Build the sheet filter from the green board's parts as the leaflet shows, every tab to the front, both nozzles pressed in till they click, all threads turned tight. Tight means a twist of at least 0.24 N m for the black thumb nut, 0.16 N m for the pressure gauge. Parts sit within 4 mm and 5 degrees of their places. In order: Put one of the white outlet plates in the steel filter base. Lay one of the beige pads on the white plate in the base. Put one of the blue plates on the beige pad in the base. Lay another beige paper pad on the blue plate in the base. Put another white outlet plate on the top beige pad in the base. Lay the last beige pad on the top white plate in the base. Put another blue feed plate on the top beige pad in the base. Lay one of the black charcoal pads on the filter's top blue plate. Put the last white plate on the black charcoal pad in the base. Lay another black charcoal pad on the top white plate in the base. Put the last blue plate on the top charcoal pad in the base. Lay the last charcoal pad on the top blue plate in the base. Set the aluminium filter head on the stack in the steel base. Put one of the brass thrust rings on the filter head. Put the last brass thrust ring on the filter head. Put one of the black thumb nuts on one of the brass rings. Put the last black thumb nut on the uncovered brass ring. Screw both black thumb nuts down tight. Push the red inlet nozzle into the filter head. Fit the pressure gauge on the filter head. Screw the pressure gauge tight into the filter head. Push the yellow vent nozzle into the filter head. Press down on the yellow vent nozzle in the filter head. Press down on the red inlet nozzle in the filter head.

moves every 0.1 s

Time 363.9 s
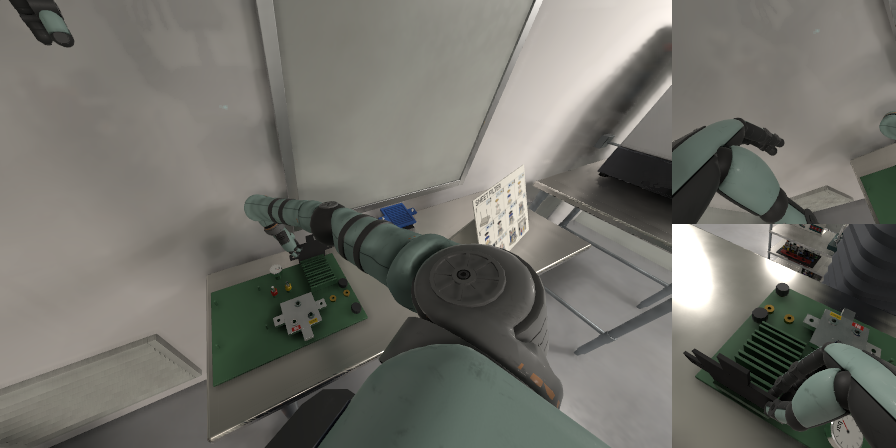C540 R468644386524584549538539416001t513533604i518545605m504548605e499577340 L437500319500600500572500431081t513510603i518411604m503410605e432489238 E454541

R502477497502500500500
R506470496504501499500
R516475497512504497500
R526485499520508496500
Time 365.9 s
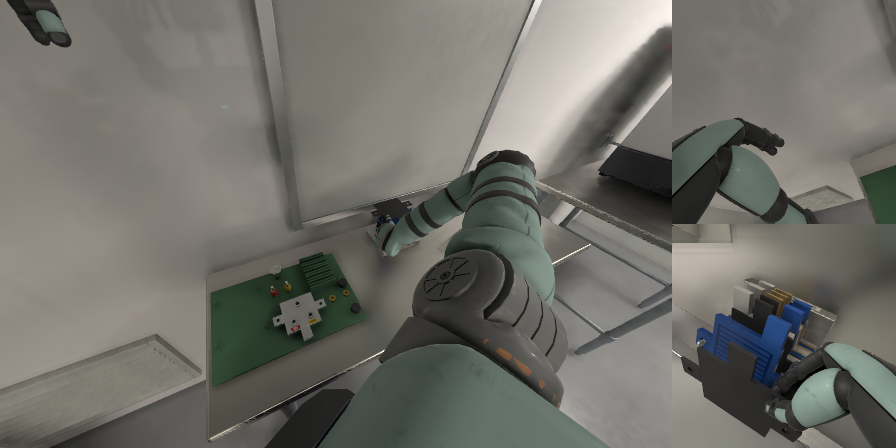C540 R549629407506492599505600508000t514534604i518546605m504546605e577550343 L437500319500600500572500431081t513510603i518411604m503410605e431489238 E454541

R528501508494494505500
R516501504496496503500
R507501501497498501500
hold
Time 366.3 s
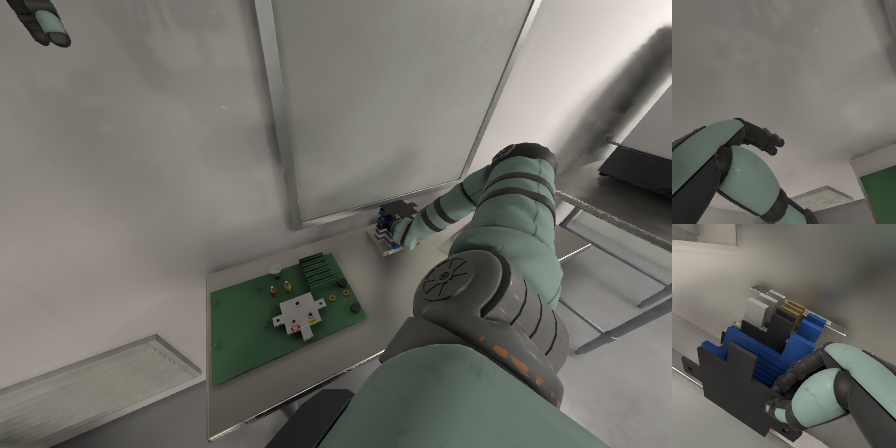C540 R555630409501498600501600502000t514534604i518546605m504546605e581546340 L436500319500600500572500431081t513510603i518411604m503410605e431489238 E454541

hold
hold
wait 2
R500495499497501499500t501514494i499489495m500495497
R499491499494501497500t501515494i499488495m500494498
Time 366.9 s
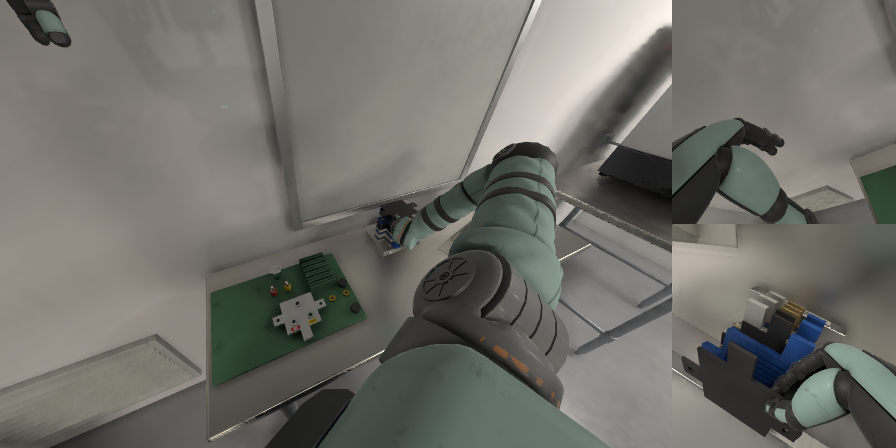C540 R555630409502500600502600500000t514534604i518546605m504546605e581545340 L436500319500600500572500431081t513510603i518411604m503410605e431489238 E454541

R499488498490501494500
R499486498487501493500i498488495
R498485499486501493500
R499485499485501493500
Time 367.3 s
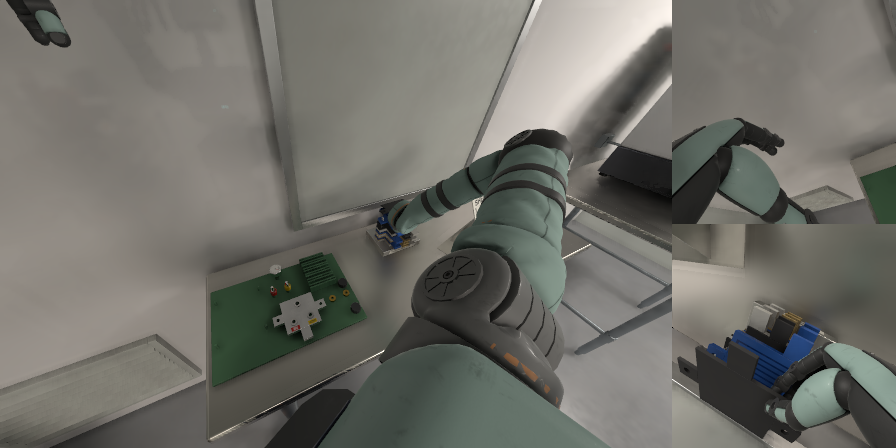C540 R555625409504517598511598482000t514534604i518545605m503546605e581539338 L436500319500600500572500431081t513510603i518411604m503410605e431489238 E454541

R499485499485501493500
R498486499487500493500
R499494498492500495500
R500501498
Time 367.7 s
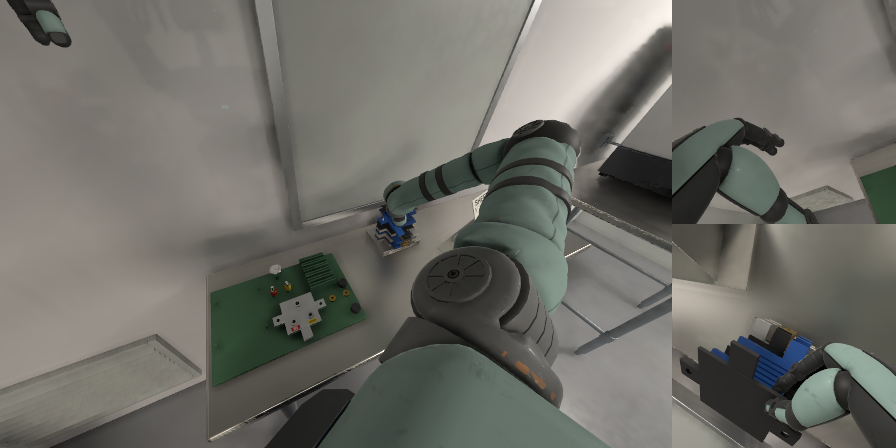C540 R554622408507534594520591465000t514534604i518545605m503546605e581536338 L437500319500600500572500431081t513510603i518411604m503410605e431489238 E454541

R500503497499500500500
R500504497
R501504497
R501504497
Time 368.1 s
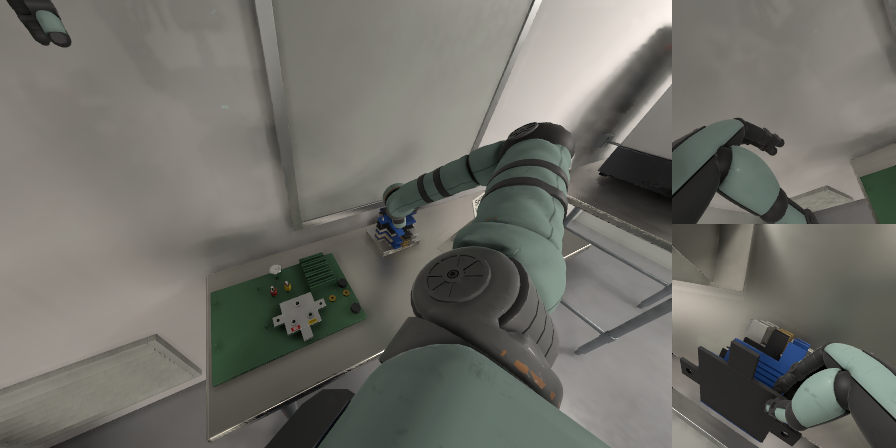C540 R554624408507535593520591464000t514534604i518545605m503546605e581537339 L437500319500600500572500431081t513510603i518411604m503410605e431489238 E454541

R501504497
R500503497
R500502498
R500501498
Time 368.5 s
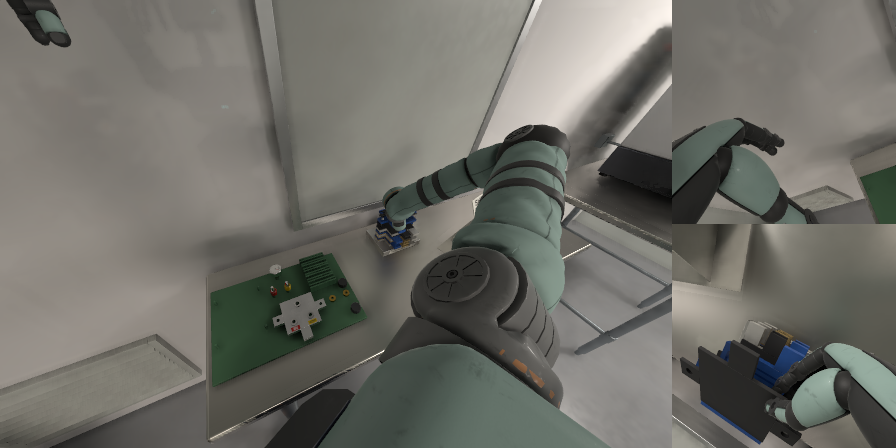C540 R555627407507535593520591464000t514534604i518545605m503546605e580538339 L436500319500600500572500431081t513510603i518411604m503410605e431489238 E454541

hold
hold
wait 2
R500499498
R501500497
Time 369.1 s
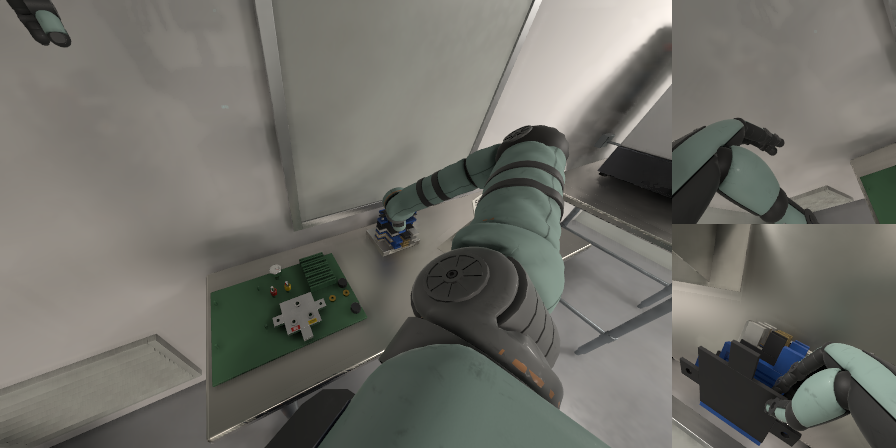C540 R555627407507535593520591464000t514534604i518545605m503546605e580539339 L437500319500600500572500431081t513510603i518411604m503410605e431489238 E454541

R501501497
R501501497
R500501497
R500500497
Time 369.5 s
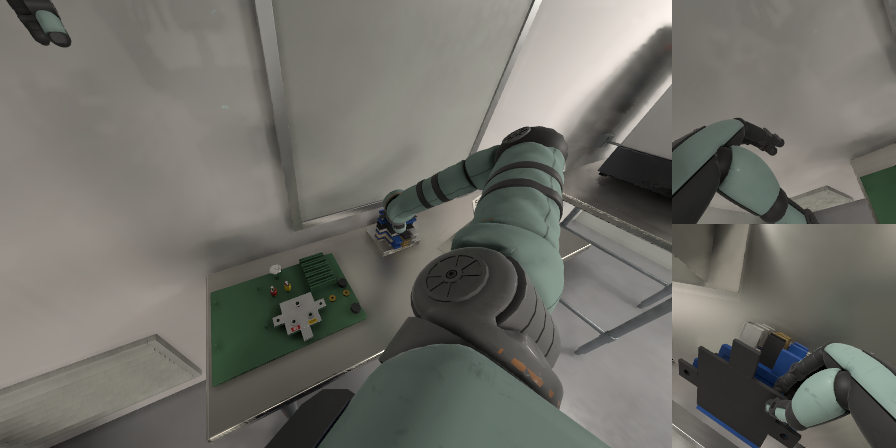C540 R555628407507535593520591464000t514534604i518546605m503545605e580539339 L436500319500600500572500431081t513510603i518411604m503410605e431489238 E454541

hold
Rt500514494m501494497
hold
hold
R499491502494501497500t500516493i499486494m500494496
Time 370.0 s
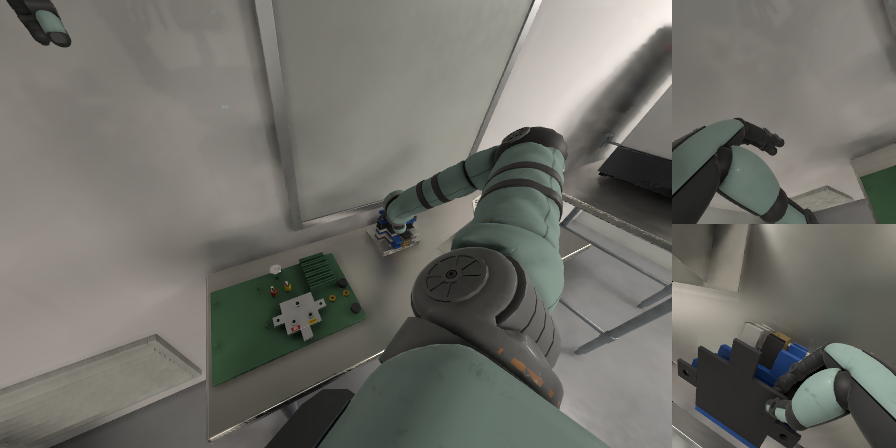C540 R555628407507537593521590463000t514534604i518546605m504545605e580539339 L437500319500600500572500431081t513510603i518411604m503410605e431489238 E454541

R498483505487501494500t500517492
R497482506484500493500
R496484506484500493500
R495484508483500493500
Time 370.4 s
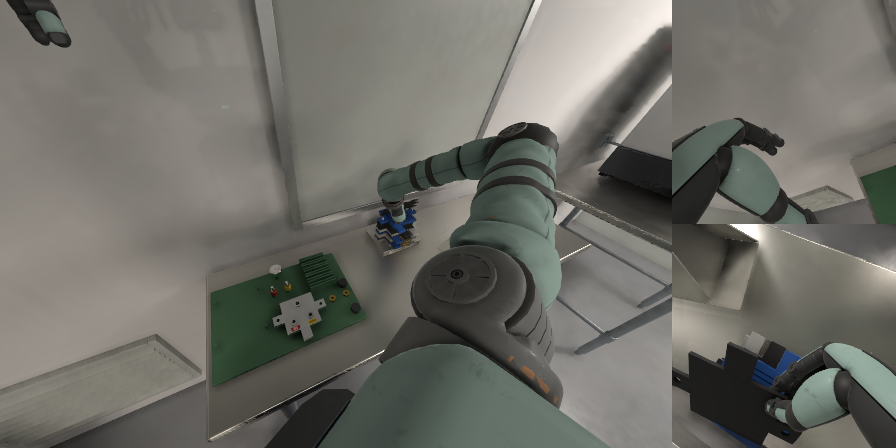C540 R554622410513556582529577443000t513534603i520545605m504546605e577538341 L436500319500600500572500431081t513510603i518411604m503410605e431489238 E454541

R495485509483500493500
R495487509484500493500e477504514
R495488509486500493500e475507515
R495489509487500493500e474509514
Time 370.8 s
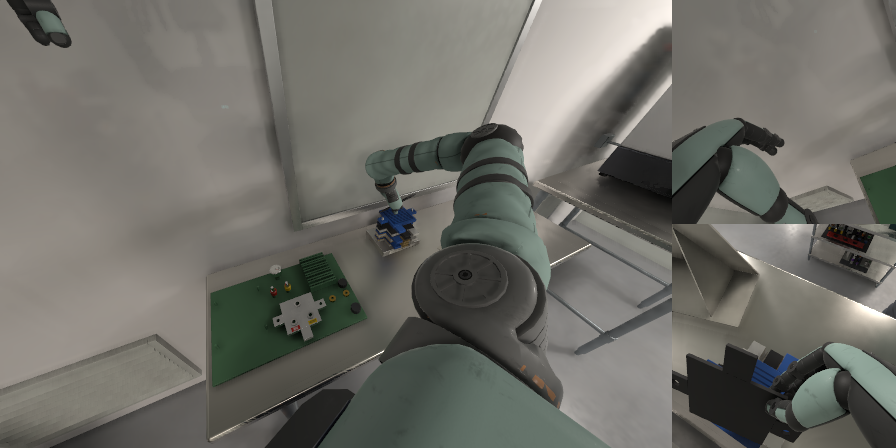C540 R552618414519573566536557427000t513534603i520544605m503546605e568540347 L437500319500600500572500431081t513510603i518411604m503410605e431489238 E454541

R496491507488501495500
R497494503493501497500
R499498499
R501501497
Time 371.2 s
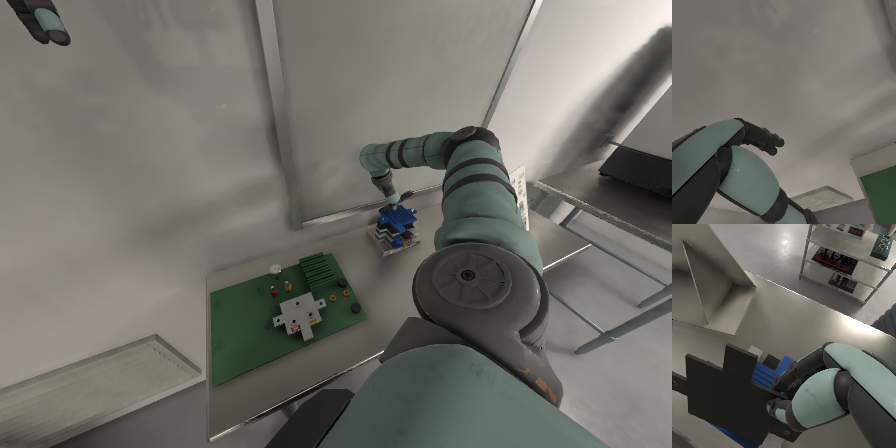C540 R551617415522578559538549421000t513534603i520544605m503547605e562543349 L437500319500600500572500431081t513510603i518411604m503410605e432489238 E454541

R502502496t502517493i497487493m501492496
R501502497
R501501498
R500500498
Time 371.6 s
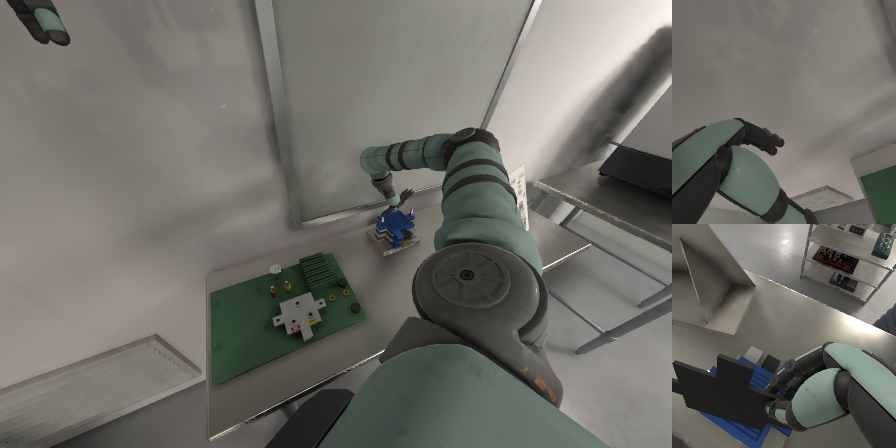C540 R552618415522577559538549422000t513533604i523541604m505547605e562543350 L437500319500600500572500431081t513510603i518411604m503410605e432489238 E454541

R500500498t503519492
R500499498
hold
hold
R500493498t504520491i494489494
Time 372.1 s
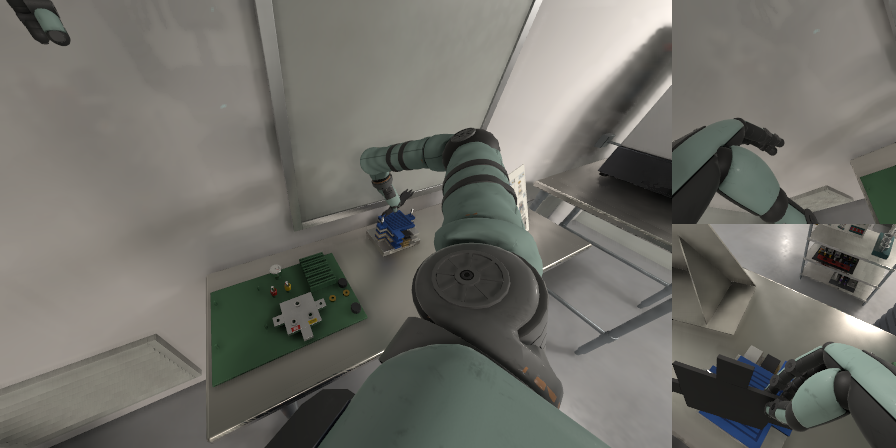C540 R552619415522577559538549422000t513533604i523541604m505547605e562543350 L437500319500600500572500431081t513510603i518411604m503410605e432489238 E454541

R500489498
R500487497502500501500
R501488496505500503500t506519491i499489495
R502495495509501506500i500490496m499494497
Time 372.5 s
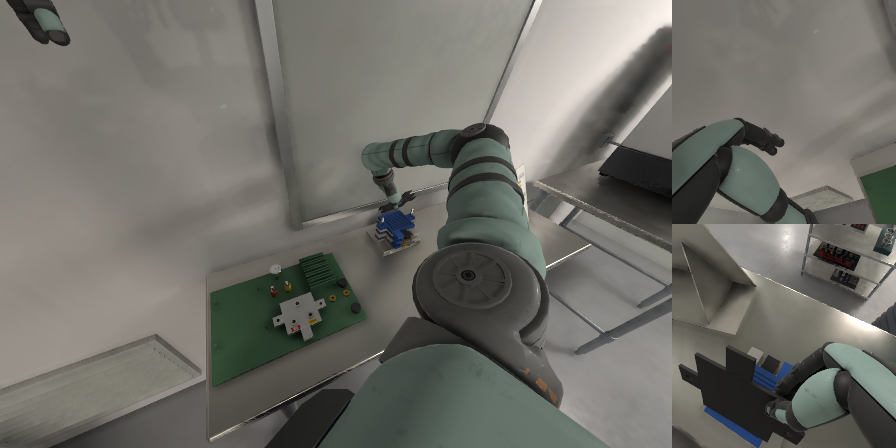C540 R552614414521576562537553423000t513533604i516544604m505545604e566540348 L437500319500600500572500431081t513510603i518411604m503410605e432489238 E454541

R502503494512501509500
R503506494513501510500t504518492i499487494
R503506494513501511500
R502506494514501511500
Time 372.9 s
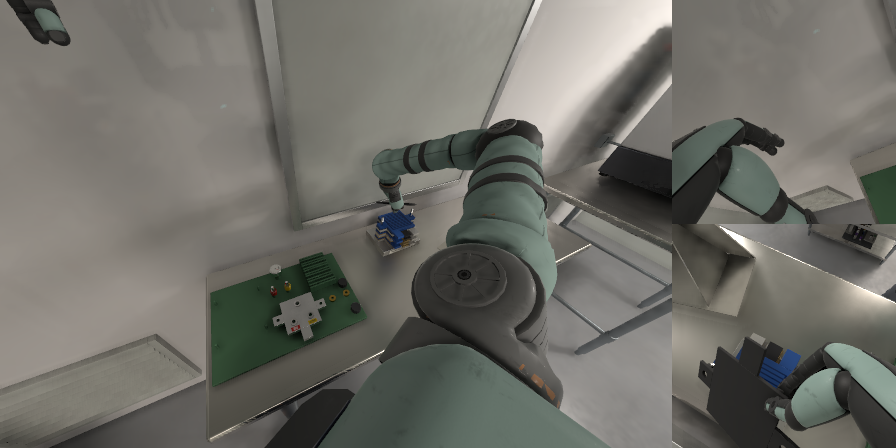C540 R552617413512565575526571435000t515535603i514546605m504543603e574538343 L437500319500600500572500431081t513510603i518411604m503410605e432489238 E454541

R502507494514501510500
R502507493514501510500
R502507493514500510500t501517492m500497498
R502507494513500511500
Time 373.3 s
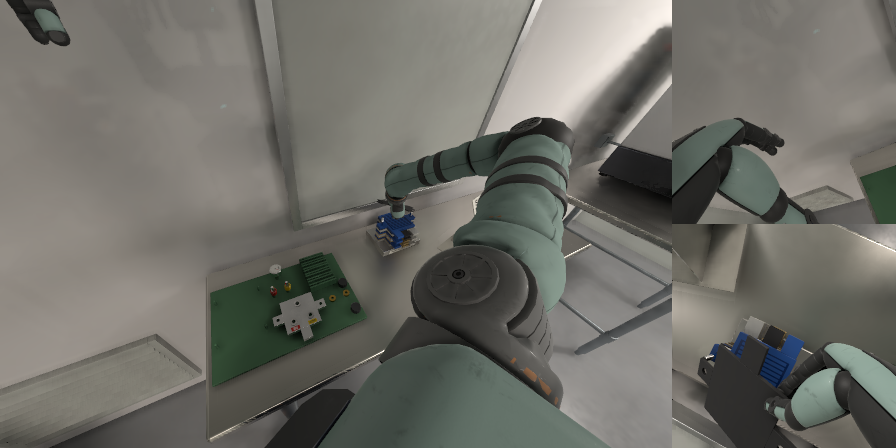C540 R553620412504548588514587452000t515535603i514546605m503543603e580536338 L436500319500600500572500431081t513510603i518411604m503410605e432489238 E454541

R502506494514501511500
R503506494514501510500
R502507494514501510500
R502508495514501510500t500516493i503485494
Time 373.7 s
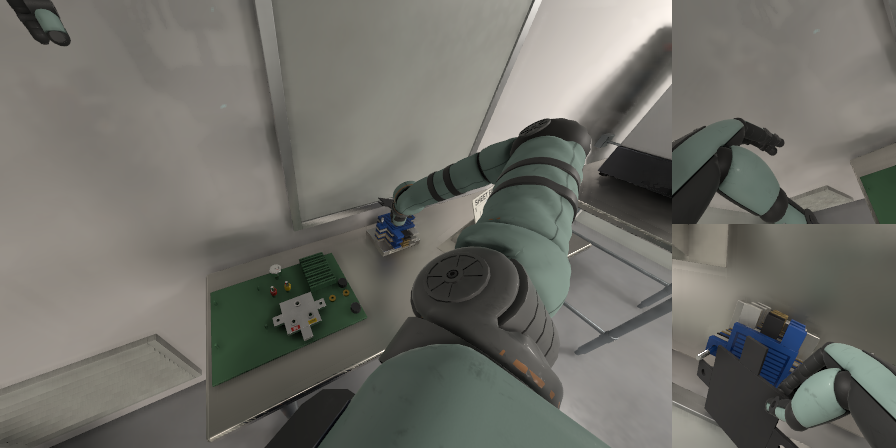C540 R554623410500529596498596471000t514535603i514546605m503543603e583535336 L436500319500600500572500431081t513510603i518411604m503410605e431489238 E454541

R501507495514500510500
R501507495514500511500
R501507494514501511500
R501506494515501510500
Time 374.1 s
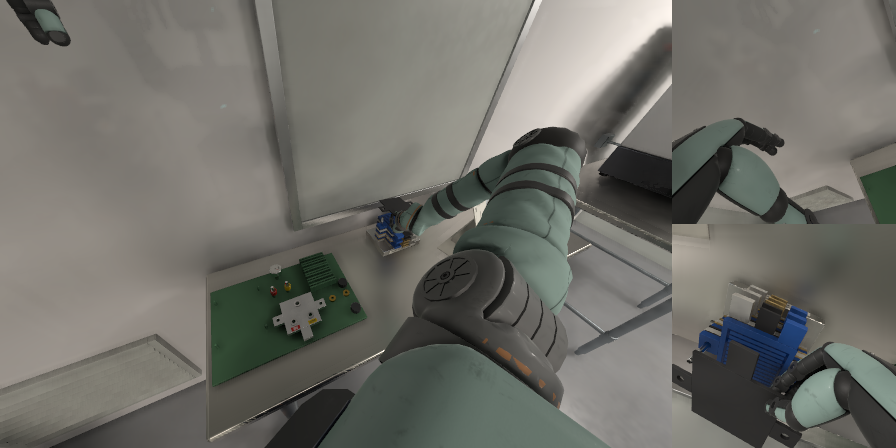C540 R555627408498510600483598490000t514534604i519545605m503545604e584539337 L436500319500600500572500431081t513510603i518411604m503410605e431489238 E454541

R500506495514500510500
R500505496509500507500
R499504497504500504500
hold
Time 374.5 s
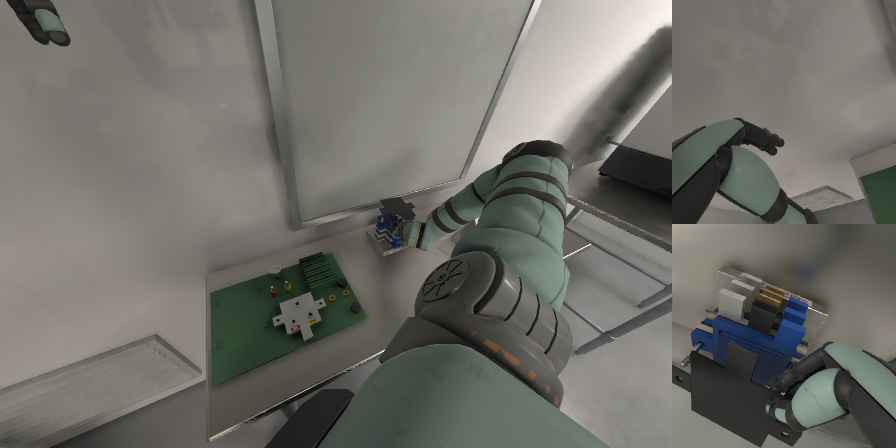C540 R555630407498496600472596503000t514534604i519544605m503545604e583544338 L436500319500600500572500431081t513510603i518411604m503410605e431489238 E454541

R500499498501500500500
hold
R500498499
hold
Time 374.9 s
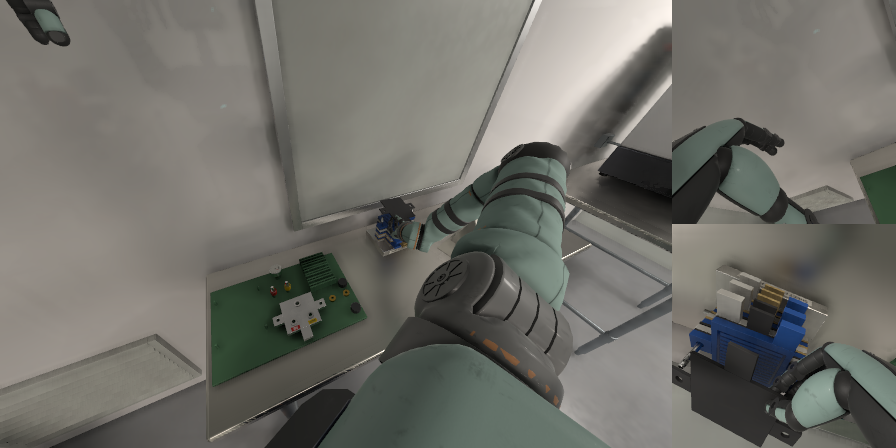C540 R555630407498495600472596504000t514534604i519544605m503545604e583545338 L436500319500600500572500431081t513510603i518411604m503410605e431489238 E454541

R500498499499501498500t500515493i497488494
R500498499498502495500t500514494i497489495m501495498
R500498498497502491500
R499498498495503489500t501513495i500491496m501496498
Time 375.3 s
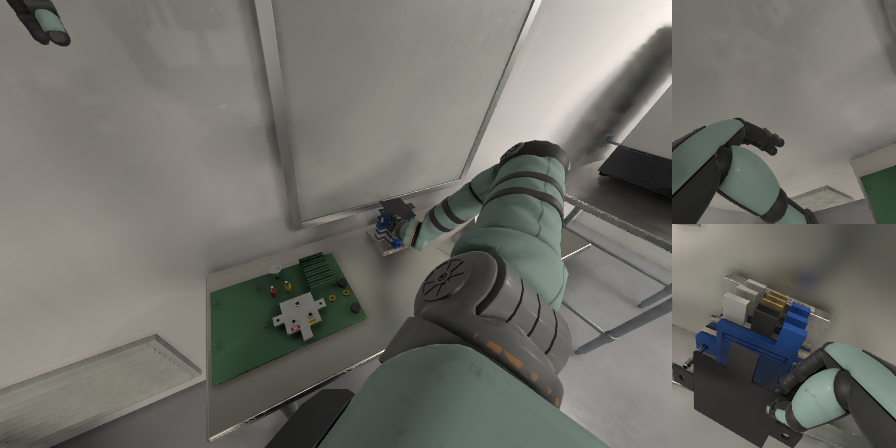C540 R555630407500499600482598501000t513533604i516545605m504545604e583544338 L436500319500600500572500431081t513510603i518411604m503410605e431489238 E454541

R499499498494503489500
R500499498495503489500
R500499499497502491500
R500498499498502495500m500496498
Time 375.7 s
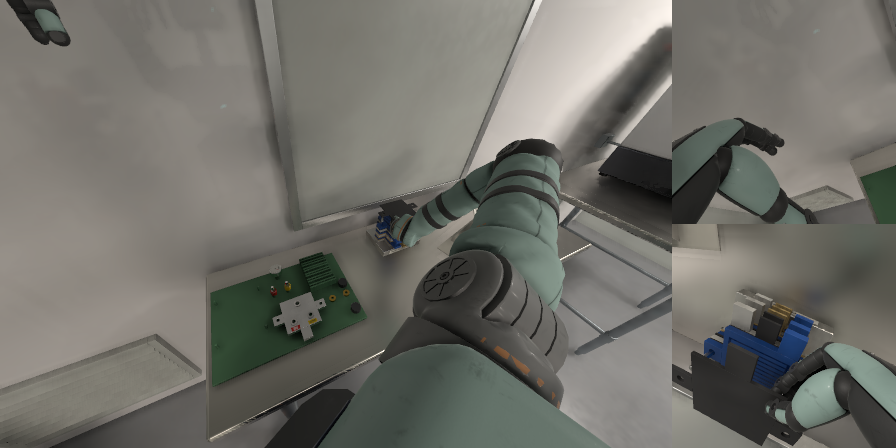C540 R555631407504505600496600495000t513533604i518545605m504546604e581544339 L436500319500600500572500431081t513510603i518411604m503410605e432489238 E454541

hold
hold
R500498498500500500500
hold
hold
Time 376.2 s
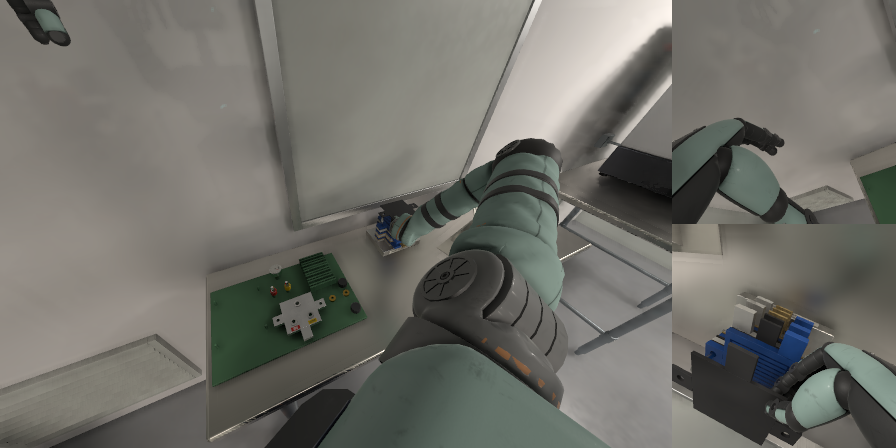C540 R555631407505506600497600494000t513533604i518545605m504546604e581544340 L437500319500600500572500431081t513510603i518411604m503410605e431489238 E454541

R499501498501500502500
R499503498502499504500
R500505498
R500505498
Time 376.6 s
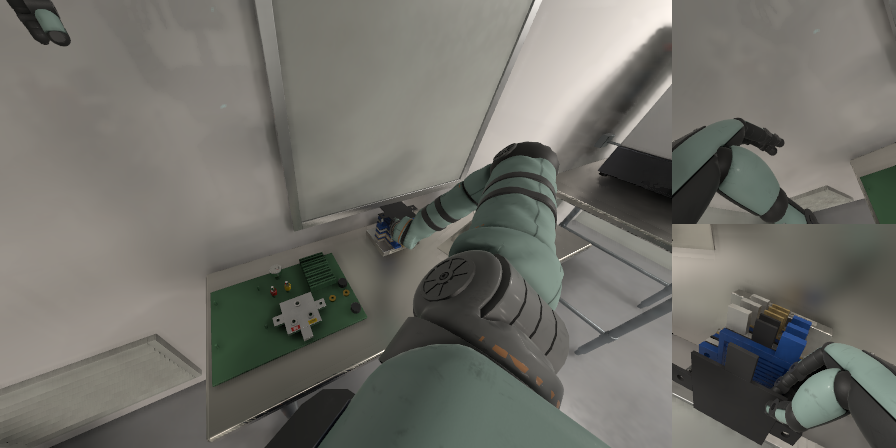C540 R555633407504505600493600496000t513533604i518545605m504546604e581545340 L436500319500600500572500431081t513510603i518411604m503410605e432489238 E454541

R500505498
R500505499
R500503499
R500501498
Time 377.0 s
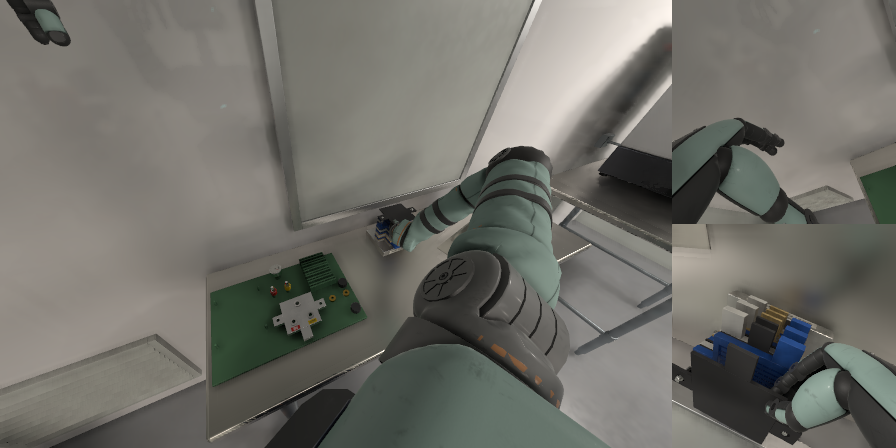C540 R555636407504505600493600496000t513533604i518544605m504546604e580547341 L436500319500600500572500431081t513510603i518411604m503410605e431489238 E454541

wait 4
R499498498
hold
hold
R499498498497500500500
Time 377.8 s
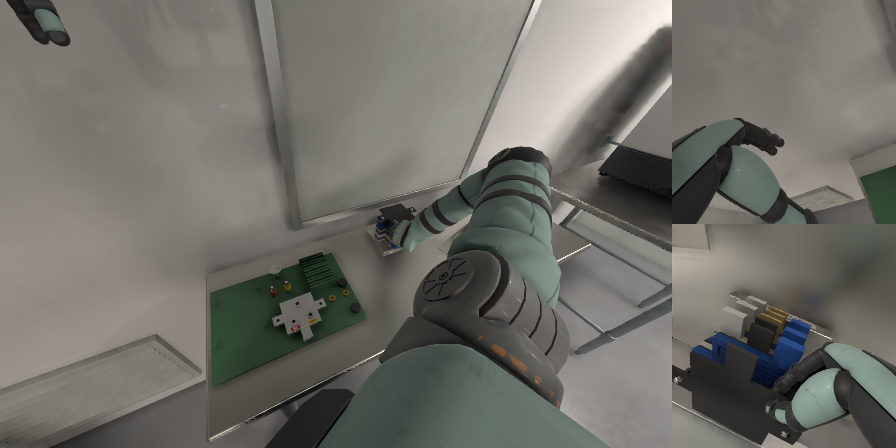C540 R554636407504505600493600495000t513533604i518544605m504546604e580548341 L436500319500600500572500431081t513510603i518411604m503410605e431489238 E454541

R499498498493500500500
R499497499490500498500
R499495499489500496500
R499495499491500496500
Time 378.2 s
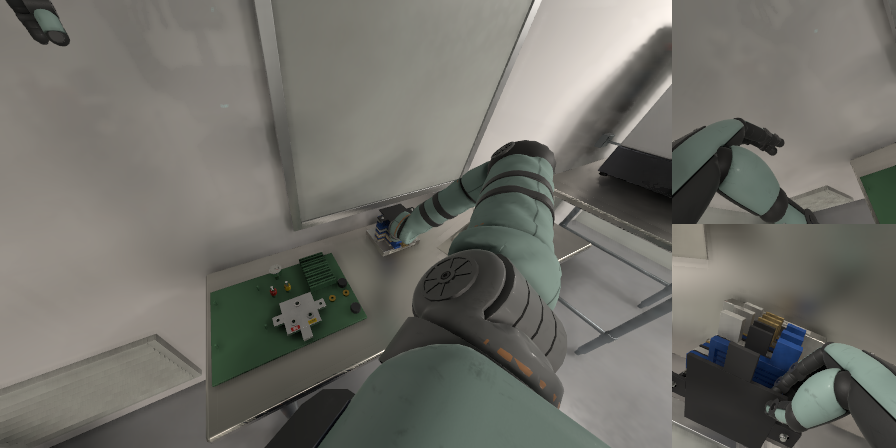C540 R554636407504518598496598482000t513533604i518544605m504546605e580544340 L436500319500600500572500431081t513510603i518411604m503410605e431489238 E454541

R499497499494500497500t501509497i499493497m500497499
R499498498497500499500t500503499i500498499m500499500
Rt500499500i500501500m500501500
Rt500499500i500501500
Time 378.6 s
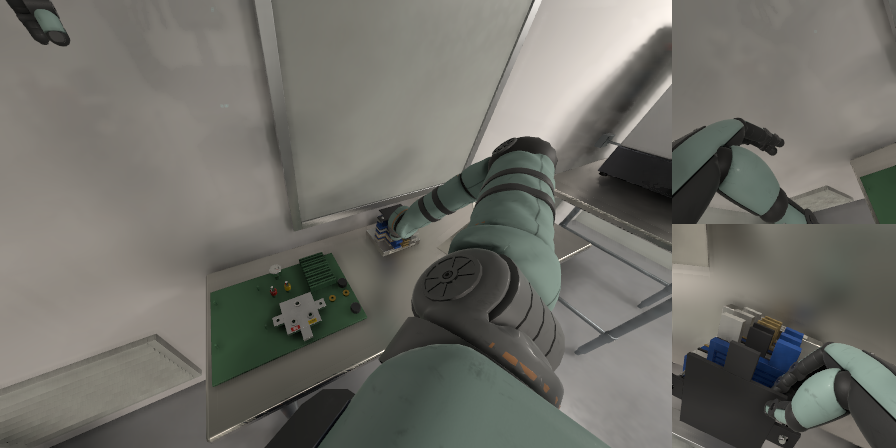C540 R554636407505524597499597476001t514532604i518546605m504547605e579543340 L436500319500600500572500431081t513510603i518411604m503410605e431489238 E454541

Rt500498500i500501500m500502500
Rt500498500i500502500m500503500
Rt499497500i500503500m500503500
Ri500503500
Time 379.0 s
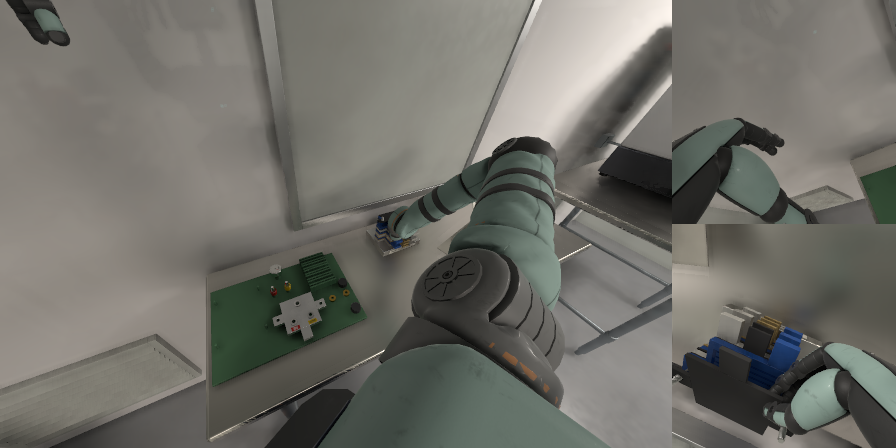C540 R554636407505524597499597476006t513530604i518548605m504549605e580543341 L436500319500600500572500431081t513510603i518411604m503410605e431489238 E454541

Rt500499500
hold
hold
hold
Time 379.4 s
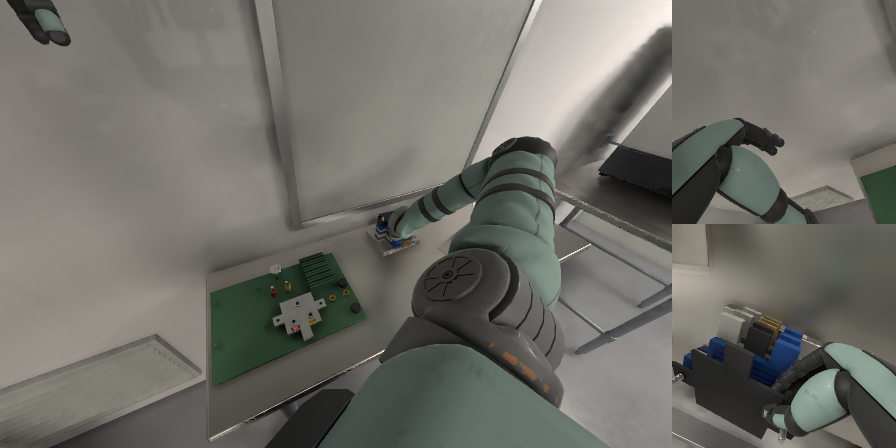C540 R554636407505524597499597476009t513529604i518550605m504550605e580543340 L437500319500600500572500431081t513510603i518411604m503410605e431489238 E454541

hold
hold
R500497496
R500496493
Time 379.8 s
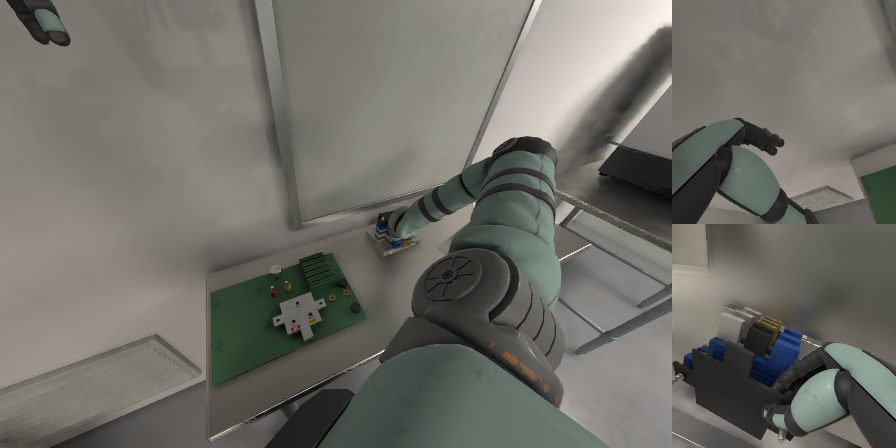C540 R554636407505524597499597476009t513529604i518550605m504550605e580543340 L436500319500600500572500431081t513510603i518411604m503410605e432489238 E454541

R500495489
R500495486
R499495485
R499495485i500501500
